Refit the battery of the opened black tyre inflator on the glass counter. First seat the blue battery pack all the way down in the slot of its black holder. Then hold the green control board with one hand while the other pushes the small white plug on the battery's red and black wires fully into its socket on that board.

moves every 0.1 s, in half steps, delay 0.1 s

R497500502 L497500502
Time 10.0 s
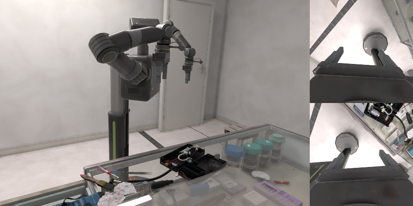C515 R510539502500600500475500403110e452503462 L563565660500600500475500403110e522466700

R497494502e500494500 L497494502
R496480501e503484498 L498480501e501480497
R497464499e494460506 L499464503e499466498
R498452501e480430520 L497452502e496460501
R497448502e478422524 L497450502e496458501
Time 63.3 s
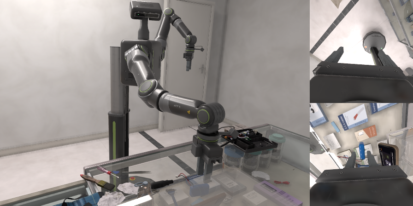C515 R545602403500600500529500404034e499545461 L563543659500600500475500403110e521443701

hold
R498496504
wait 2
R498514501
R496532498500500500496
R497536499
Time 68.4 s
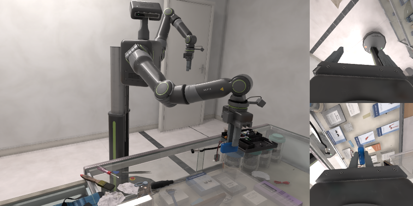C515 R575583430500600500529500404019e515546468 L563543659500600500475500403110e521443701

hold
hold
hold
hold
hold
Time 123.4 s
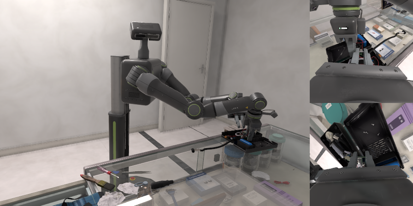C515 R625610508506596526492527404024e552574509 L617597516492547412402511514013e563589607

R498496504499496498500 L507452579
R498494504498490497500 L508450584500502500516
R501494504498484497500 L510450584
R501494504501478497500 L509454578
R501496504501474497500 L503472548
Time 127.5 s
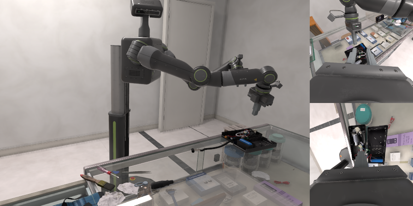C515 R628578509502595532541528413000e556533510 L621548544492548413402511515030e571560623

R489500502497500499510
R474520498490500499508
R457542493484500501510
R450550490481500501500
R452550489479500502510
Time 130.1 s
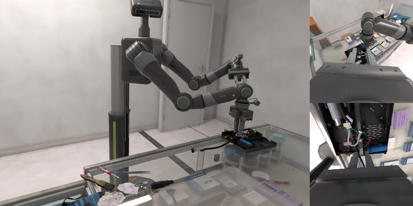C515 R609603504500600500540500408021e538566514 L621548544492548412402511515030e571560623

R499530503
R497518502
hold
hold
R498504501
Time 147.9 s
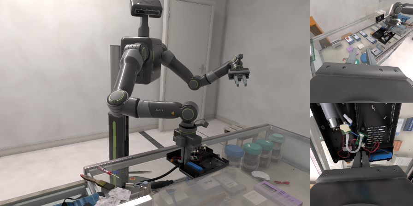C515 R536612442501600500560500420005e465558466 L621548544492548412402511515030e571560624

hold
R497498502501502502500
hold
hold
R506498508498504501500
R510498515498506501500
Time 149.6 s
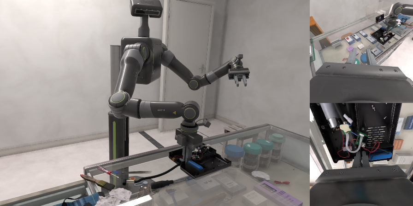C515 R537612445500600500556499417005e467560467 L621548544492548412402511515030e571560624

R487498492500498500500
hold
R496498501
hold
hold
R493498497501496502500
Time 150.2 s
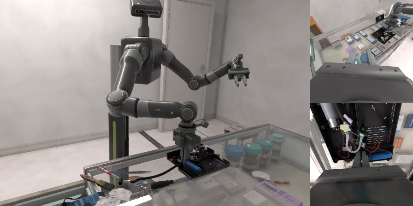C515 R535612443501600500557499418005e465558466 L621548544492548412402511515030e571560624

R487498492501492502500
R488498489500490500500
R491498489500488500500
R493498493500488500500
R497498495500488500500
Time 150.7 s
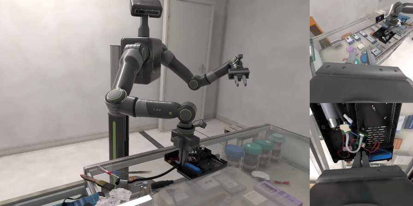C515 R533612440500600500563500422005e463556465 L621548544492548412402511515030e571560624

R497498495500488500500
R497498495500490500500
R498498497500494500500
hold
hold
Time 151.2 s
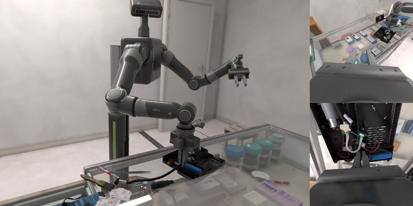C515 R533612438500600500570500428005e464556465 L621548544492548413402511515030e571560624

hold
R497498502500500500510
R497498502500500500506
hold
hold
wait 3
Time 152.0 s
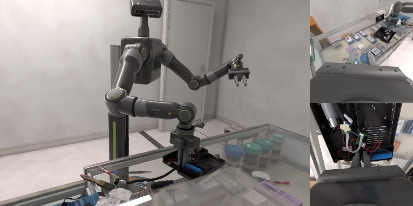C515 R533612438500600500570500428011e463556465 L621548544492548412402511515030e571560624

hold
R498474504
R497448502
R494442499500502500500
R489448495500506500504
R473456482500516500500
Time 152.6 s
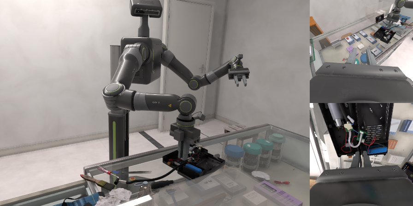C515 R532602438500600500569500427011e462550462 L621548544492548412402511515030e571560624

R457466468500528500507
R448476462500534500500
R445480460500536500508
R445484460500536500500
R446490462500536500500
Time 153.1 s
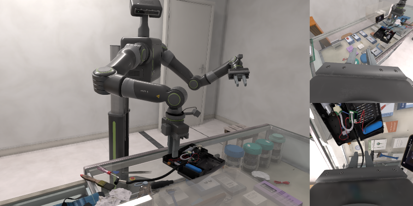C515 R520595428500600500545500411020e453533457 L621548544492548412402511515030e571560624

R448498462500536500500
R450502464499536498500
R450504464497536499500
R450506464498536501500
R448508465500536500500
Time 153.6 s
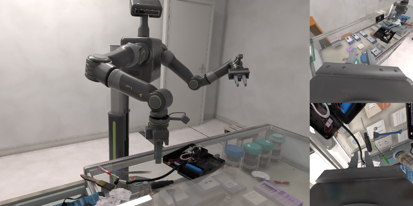C515 R505596416500600500508500400020e447520457 L621548544492548412402511515030e571559624

R450506464500536500500
R451506466500536500500
R449506467500536500500
R448506465498536501500
R451506466498536501500
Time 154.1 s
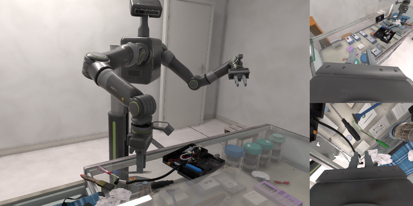C515 R493599406500600500477500403020e445519457 L621548544492548413402511515030e571559624

R451508466500534500500
R453506469500532500500
R470502484500520500500
R489498498
hold
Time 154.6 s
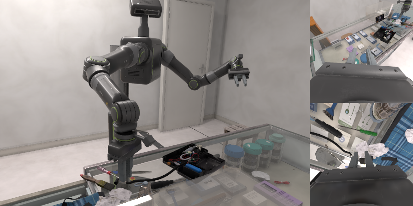C515 R482601398500600501452501412020e445523457 L621548544492548413402511515030e571559624

R501496504498500501500
hold
hold
R495502503499484498503
R493508504499468498504
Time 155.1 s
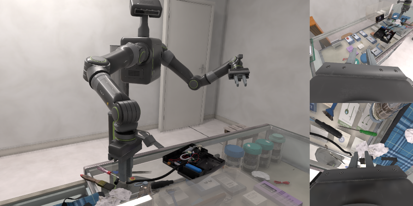C515 R483601398500600500454500411020e445523457 L621548544492548413402511515030e571559624

R494510506500464500500
R496510505500464500506
R496510505500464500500
R496508505500464500500
R493508504500464500500
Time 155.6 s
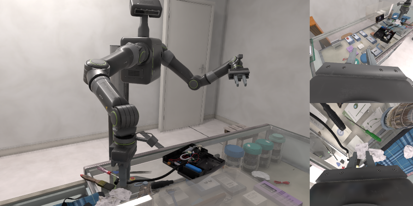C515 R482605398500600500487500401026e445526458 L621548544492548413402511515030e571559624

R493510504500466500504
R494510506500466500500
R494510506500464500500
R496510505497464499500
R496508505497464499504
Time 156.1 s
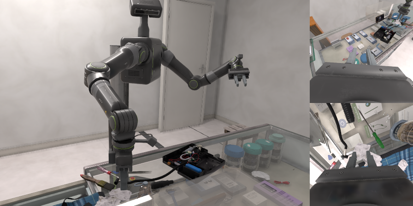C515 R481608398500600500521500402030e445529458 L621548544492548413402511515030e571559624

R495508503500464500500
R495510503500466500500
R496510505500466500500
R496508505500470500500
R496508505500480500500
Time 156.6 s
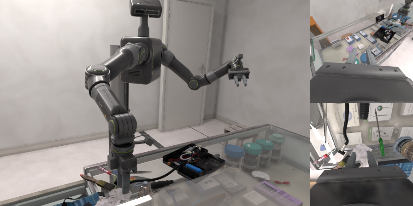C515 R480612399500600500553500415034e445531459 L621548544492548413402511515030e571559624

R496508505500488500503
R498506504
R498506504
R498506504
R498504504499500498503
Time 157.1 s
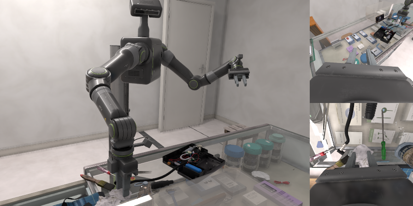C515 R480614399500600500559500419037e446534460 L621548544492548413402511515030e571559624

hold
R498498504
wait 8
R498498504
R498500504
R498500504
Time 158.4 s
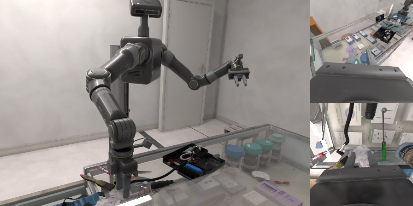C515 R480615399500600500559500419037e446535460 L621548544492548413402511515030e571559624

R498498504500500500497
R498498504500500500508
hold
hold
R498496504498500501490
hold
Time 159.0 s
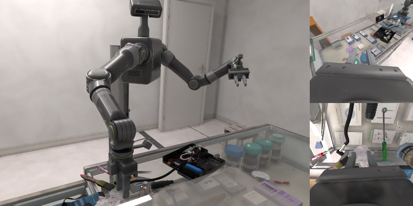C515 R480616399500600500559500419034e446535460 L621548544492548413402511515030e571559624

hold
hold
hold
R499496503500500500510
hold
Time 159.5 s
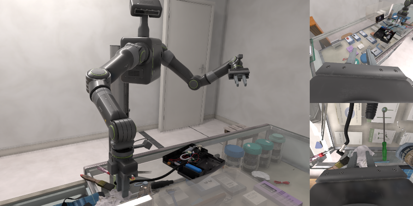C515 R480616399500600500559500419026e446535460 L621548544492548413402511515030e571559624

R498498504
hold
hold
R498498504
R498500504
hold
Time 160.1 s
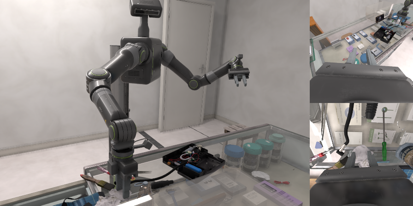C515 R480616399500600500559500419036e446535460 L621548544492548413402511515030e571559624

hold
hold
R498498504
R498500504
hold
R499498503
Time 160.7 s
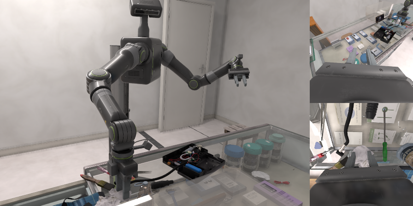C515 R480617399500600500559500419036e446536460 L621548544492548413402511515030e571559624

hold
hold
R498498504
R498500504
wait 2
R503500508500494500500
R508500512500488500500
R507500510500484500500
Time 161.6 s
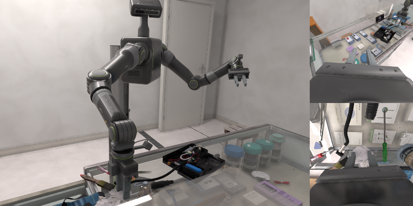C515 R480617399500600500561500420036e446536460 L621548544492548412402511515030e571559624

R506500508500480500500
R504500509502478499500
R501500509502478499500
R500500507500476500500
R500500507500476500500
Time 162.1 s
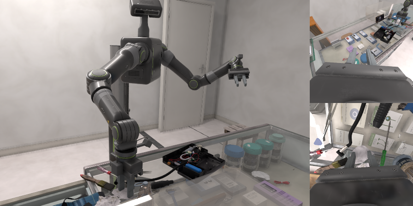C515 R482617401500600500574500433036e446536460 L621548544492548412402511515030e571559624

R500500507500476500500
R500500507500476500500
R500500507500476500500
R500500507500478500500
R499500506500486500500
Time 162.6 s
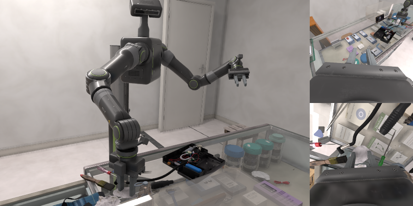C515 R483617402500600500587500452036e446536460 L621548544492548412402511515030e571559624

hold
hold
R498474504
R499446506
R513434516502504499500
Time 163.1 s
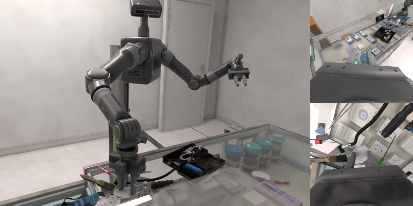C515 R483615402500600500590500457036e445534460 L621548544492548413402511515030e571559624

R529434529505508497500
R545434542508512494500
R559436552510516493503
R565436555512516492500
R566434557512516492504
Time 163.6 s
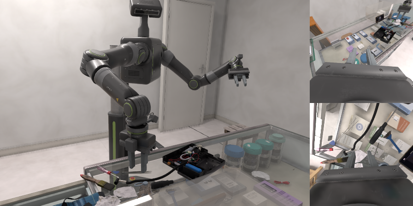C515 R493597410504600505586500449036e444515457 L621548544492548412402511515030e571559624

R566434557512518492500
R560438554510516493500
R532460534507508496500
R507484514
hold
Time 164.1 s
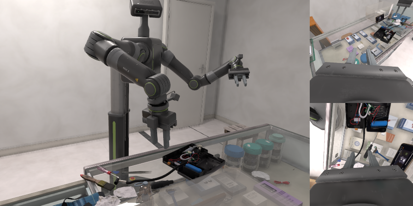C515 R510583422510599513578500438040e449500456 L621548544492548412402511515030e571559624

hold
hold
hold
hold
hold
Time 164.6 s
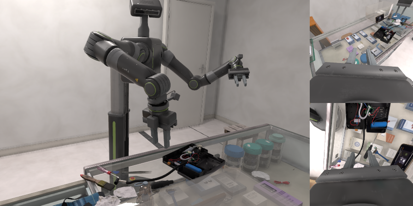C515 R510583422511598514578500438040e449501456 L621548544492548413402511515030e571559624

R493494504
R492494506
hold
hold
hold
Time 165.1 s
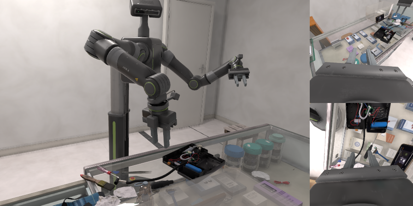C515 R510583423511598514578500438040e449500456 L621548544492548413402511515030e571559624

hold
hold
hold
hold
hold
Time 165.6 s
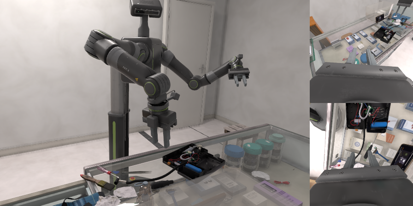C515 R510582423511598514578500438040e449500456 L621548544492548413402511515030e571559624

hold
hold
hold
hold
hold
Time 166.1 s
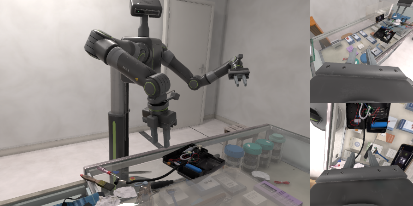C515 R510582423511598514578500438040e449500456 L621548544492548413402511515030e571559624

done
